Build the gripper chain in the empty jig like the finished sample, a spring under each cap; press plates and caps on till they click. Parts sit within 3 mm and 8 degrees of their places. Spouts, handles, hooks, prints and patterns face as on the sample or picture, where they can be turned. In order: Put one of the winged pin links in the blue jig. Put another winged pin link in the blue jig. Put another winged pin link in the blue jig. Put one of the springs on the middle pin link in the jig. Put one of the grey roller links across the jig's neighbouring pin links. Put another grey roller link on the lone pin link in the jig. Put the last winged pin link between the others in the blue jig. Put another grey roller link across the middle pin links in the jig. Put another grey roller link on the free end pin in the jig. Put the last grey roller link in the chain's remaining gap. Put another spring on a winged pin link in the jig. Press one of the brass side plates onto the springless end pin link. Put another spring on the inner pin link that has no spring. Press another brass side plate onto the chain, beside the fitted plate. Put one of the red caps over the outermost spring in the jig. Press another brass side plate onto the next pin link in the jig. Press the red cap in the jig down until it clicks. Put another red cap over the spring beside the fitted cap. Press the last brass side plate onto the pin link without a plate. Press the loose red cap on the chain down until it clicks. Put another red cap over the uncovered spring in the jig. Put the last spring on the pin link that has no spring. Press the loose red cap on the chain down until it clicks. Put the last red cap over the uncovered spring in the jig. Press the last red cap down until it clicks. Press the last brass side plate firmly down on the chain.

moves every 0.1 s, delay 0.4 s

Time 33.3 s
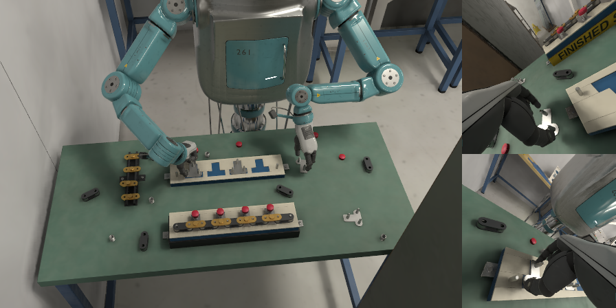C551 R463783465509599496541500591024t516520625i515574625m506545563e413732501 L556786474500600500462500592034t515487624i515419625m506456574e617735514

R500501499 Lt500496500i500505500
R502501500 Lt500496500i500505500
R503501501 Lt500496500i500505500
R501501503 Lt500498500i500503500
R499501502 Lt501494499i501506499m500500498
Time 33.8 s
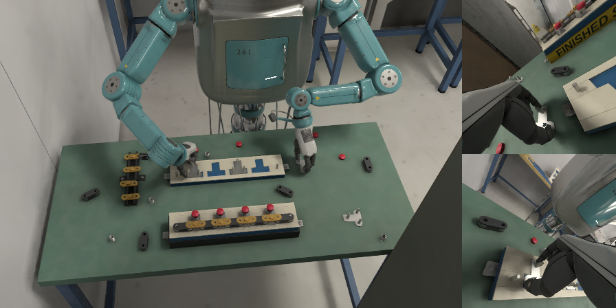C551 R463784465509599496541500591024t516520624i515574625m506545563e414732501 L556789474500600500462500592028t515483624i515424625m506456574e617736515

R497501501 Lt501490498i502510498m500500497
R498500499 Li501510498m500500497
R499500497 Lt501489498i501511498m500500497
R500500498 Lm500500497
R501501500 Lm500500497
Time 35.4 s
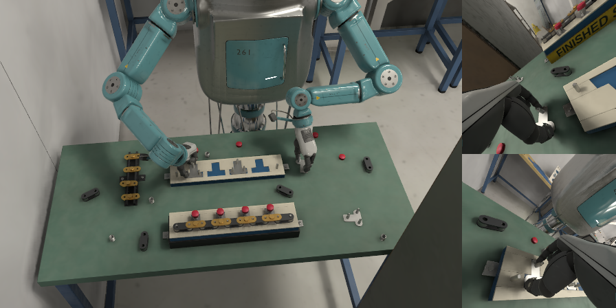C551 R463785465509599496541500591025t515520624i515575625m506545563e414733501 L556788474500600500462500592025t515481624i515427625m506456564e617736515

R500499500t500496500i500505500 L493480499500518500500e510483494
R500496501 L492485499500520500500e511483496
R500491500m500499502 L492491500500520499500e510486498
R500485500i500499500m500499506 L492495500500520499500
R499482499500502500500t500507500i500494500m500499511e494489496 L493498500500519500500
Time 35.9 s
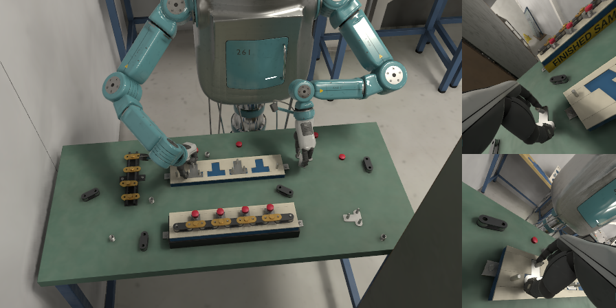C551 R464785465509599496541500591029t515517624i515577625m506545563e414733501 L554780473501600500478500598025t515481624i515427625m506455563e619732513

R496481496501505500500t500513500i500488500 L493499499500519500500
R492484492501510500500i500488500 L492500499500519500500
R490489489500516500500t500501500i500498500 L492500500500520499500
R488494486500520501500t501505499i501494499m500500499 L492499500500520499500
R487497486501520501500t500502500i500497500m500501500 L492499500500519500500
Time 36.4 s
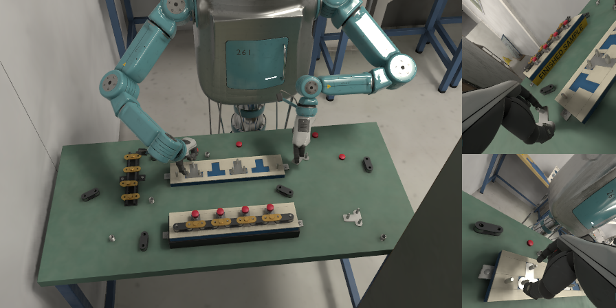C551 R463778465509599495543500590028t515517624i515577625m506543571e412730500 L550776473502600499513500599025t515481624i515427625m506455563e624725513

R487499486501520500500t500503499i500495499 L493500499500519500500
R487500486500520500500t500499500i499500500m500500501 L493501499500519500500e503488496
R487501485500521501500t500501500i500499500 L492500500500520500500
R486500485501521501500t500505499i500496499m500500499 L492499500500520500500
R487500485501520500500t500499500i500501500m500500499 L492499500500519500500
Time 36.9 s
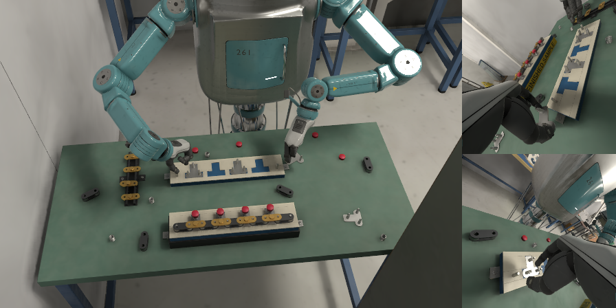C551 R457774459507600494568500574013t515527624i516567625m506544574e408727502 L545776473503600499547500588025t515481624i515427625m506455563e627721513

R487500486500520500500t500503499i500497499 L493500499499519499500
R487500486500520500500t500498501i500502501m500500501 L492500499499520499500
R487500486500520500500t500502500i500499500 L492500500500520500500
R487500486501520500500t500505499i500496499m500500498 L492499500500519500500
R486500486501520501500t500499500i499500500m500500501 L493500500500519500500
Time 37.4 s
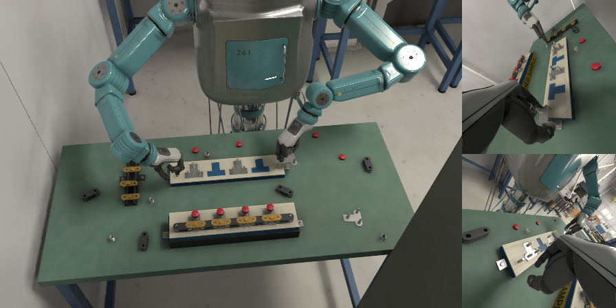C551 R451774451504600494590499544011t515529624i516565625m506544573e404726505 L542776473502600497575500567025t515481624i515427625m506455563e628715510

R487500485500520501500m500500501 L493500500499520500500
R487500485500520500500t500496501 L492500499499520500500e491486488
R487500486500520500500 L492500499499519500500
R487500486501521500500 L492500499500519499500
R487500485501521500500e495495504 L493500500500520499500
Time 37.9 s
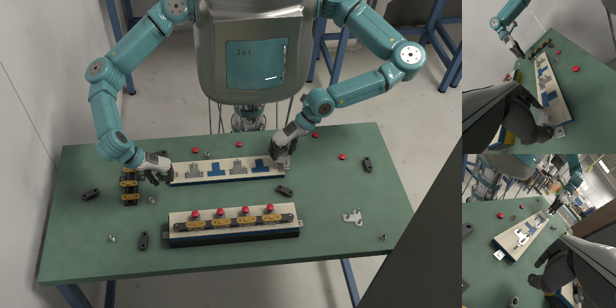C551 R444774443501600494600500509008t515531623i515564625m506543573e401725508 L538776473502600496593500537025t516481624i515427625m506455563e626710506

R487500485500520500500 L493500500499520500500
R486500485500520500500 L492499500499520501500
R487500486500520500500 L492500500500520500500
R487500486500520500500 L492500500500520500500
R487500486500520499500 L493500500499520500500
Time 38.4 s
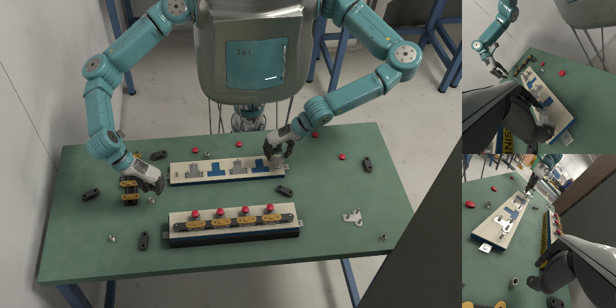C551 R437774436499600496596500472012t515527624i515566625m506543574e399724510 L533776472501600494600499502025t516481624i515427625m506455563e620705500

R487500485501520499500 L493500499499519500500
R487500485501520500500 L492500499499519500500
R487500485500521500500 L492500500499520500500
R486500486500521500500 L493499500499520500500
R486500486500520500500 L493501500500519500500e480501492
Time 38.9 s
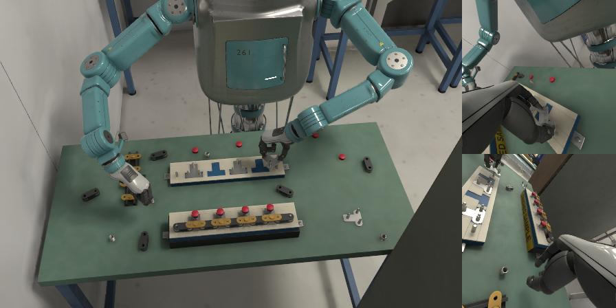C551 R430774428499600497580499440012t515527624i515566625m506543574e397722512 L529776472498600493594500467025t516481624i515427625m506455563e613708497

R487500485500520500500 L492502499500519500500e478501492
R487500485500520499500 L493504499499519500500e478503493
R487500486500520499500 L493507499499517500500e479505495
R487500486500520500500 L495510500500514500500e481506496
R487501485500521500500 L496512500500510500500e485506498
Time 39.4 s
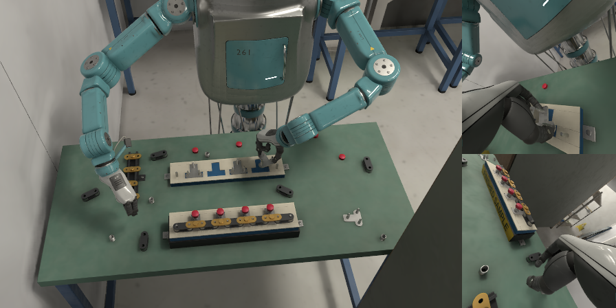C551 R423774421498600499553500415012t515527624i515566625m506543574e398722511 L525776472495600494578500437025t516481624i515427625m506455563e604711492

R487503485500521500500 L498511500500506500500
R487506486500520499500 L499508499
R487511487500519500500 L500505500
R488517487500518500500
R491519489500515500500
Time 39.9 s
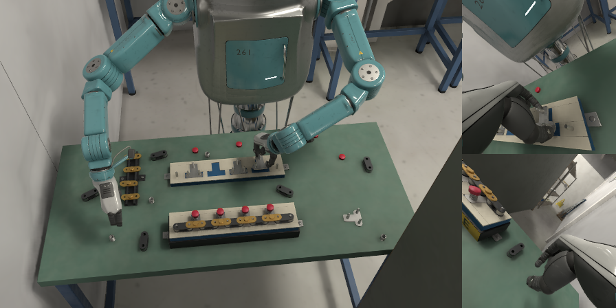C551 R416774413499600500518500402012t515527624i515566625m506543574e400723508 L522781471493600495559500419025t516481624i515427625m506455563e594713490

R493517492499511500500
R496512496499506500500
R498508499
hold
R500502500
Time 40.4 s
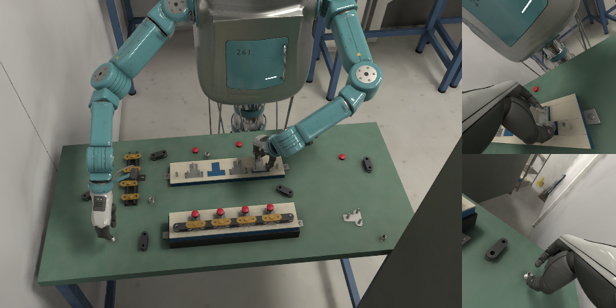C551 R411781406500600501488501401012t515527624i515566625m506543574e406726503 L522783471493600495558500419025t516481624i515427625m506455563e592715490

hold
hold
hold
hold
R499503500500501501500 L501500499500501500500
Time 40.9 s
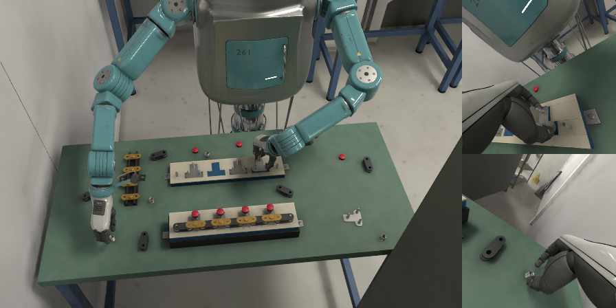C551 R410785406501600500484500401012t515527624i515566625m506543574e408727502 L522783471493600495558500419025t516481624i515427625m506455563e592715490

R499506500 L501501499
R499509500 L500502500500501500500
R500509500 L500502500
R500508501 L500502500
R500505500t500503500i500498500
R500502500t500505500i500496500 L499501499t500489498
L499501498
